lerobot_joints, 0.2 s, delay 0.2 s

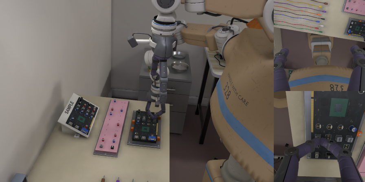R joints 63 66 -89 121 -74 -22 152, 257 -378 55, 0 0 -100, 98 -19 0, 0, tips 0 -6 145, 0 6 146. L joints 158 -16 -133 74 -31 78 -72, 348 7 469, 0 0 -100, 0 -100 0, 126, tips 0 75 146, 0 -74 147. Torso joints 571. Base. Camera 493 626 848, -12 -83 -54, -99 11 6
{"right_j1.pos": 63.3, "right_j2.pos": 66.5, "right_j3.pos": -89.4, "right_j4.pos": 120.8, "right_j5.pos": -73.8, "right_j6.pos": -21.8, "right_j7.pos": 152.3, "right_grip.pos": 0, "right_thumb_x.pos": 0.0, "right_thumb_y.pos": -5.7, "right_thumb_z.pos": 145.2, "right_index_x.pos": 0.0, "right_index_y.pos": 5.7, "right_index_z.pos": 146.1, "left_j1.pos": 157.7, "left_j2.pos": -15.8, "left_j3.pos": -133.4, "left_j4.pos": 73.7, "left_j5.pos": -31.2, "left_j6.pos": 77.8, "left_j7.pos": -72.3, "left_grip.pos": 100, "left_thumb_x.pos": 0.0, "left_thumb_y.pos": 74.6, "left_thumb_z.pos": 146.0, "left_index_x.pos": 0.0, "left_index_y.pos": -74.1, "left_index_z.pos": 146.5, "t1.pos": 570.5, "forward.pos": 0.0, "left.pos": 0.0, "turn_left.pos": 0.0}

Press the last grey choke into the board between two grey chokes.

{"right_j1.pos": 77.3, "right_j2.pos": 51.4, "right_j3.pos": -100.1, "right_j4.pos": 107.9, "right_j5.pos": -72.7, "right_j6.pos": -14.0, "right_j7.pos": 131.1, "right_grip.pos": 16, "right_thumb_x.pos": 0.0, "right_thumb_y.pos": -18.6, "right_thumb_z.pos": 145.6, "right_index_x.pos": 0.0, "right_index_y.pos": 18.6, "right_index_z.pos": 146.8, "left_j1.pos": 157.8, "left_j2.pos": -15.6, "left_j3.pos": -133.3, "left_j4.pos": 74.0, "left_j5.pos": -31.3, "left_j6.pos": 77.7, "left_j7.pos": -72.3, "left_grip.pos": 100, "left_thumb_x.pos": 0.0, "left_thumb_y.pos": 74.6, "left_thumb_z.pos": 146.0, "left_index_x.pos": 0.0, "left_index_y.pos": -74.1, "left_index_z.pos": 146.5, "t1.pos": 570.5, "forward.pos": 0.0, "left.pos": 0.0, "turn_left.pos": 0.0}
